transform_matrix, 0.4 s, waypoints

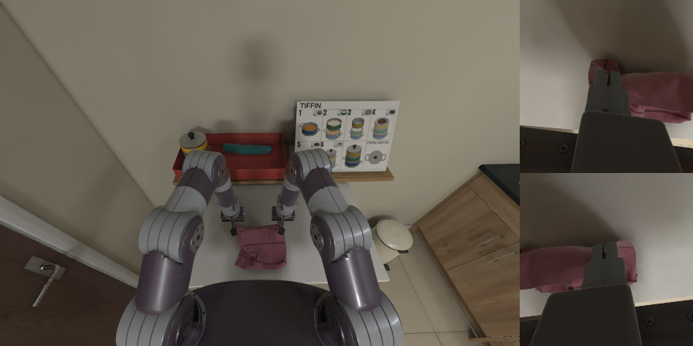R 460 -96 176, 15 3 -99, 0 -100 -4, 2. L 456 112 178, 14 -3 -99, 0 -100 3, 2. Base. Head 0 48. Camera 24 0 1006, 67 0 -75, 0 -100 0
right matrix: 0.989 -0.001 0.148 0.460 -0.007 -0.999 0.035 -0.096 0.148 -0.036 -0.988 0.176; gripper: 0.002
left matrix: 0.990 -0.001 0.144 0.456 0.003 -1.000 -0.028 0.112 0.144 0.028 -0.989 0.178; gripper: 0.002
base: 0.000 0.000 0.000
head: -0.001 0.838

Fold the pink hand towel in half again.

right matrix: 0.996 0.002 0.093 0.422 0.000 -1.000 0.023 -0.095 0.093 -0.023 -0.995 0.227; gripper: 0.000
left matrix: 0.996 0.000 0.084 0.418 0.002 -1.000 -0.014 0.111 0.084 0.014 -0.996 0.228; gripper: 0.000
